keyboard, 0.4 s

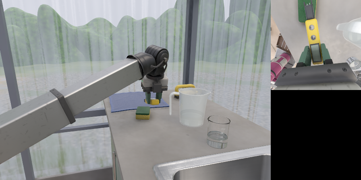R 68 249 755, -4 97 24, 99 -1 17, 31. Camera 1288, 0 27 96, 100 2 0

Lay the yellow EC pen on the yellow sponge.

> a28 f12 w63 i12 e7 j1 x31
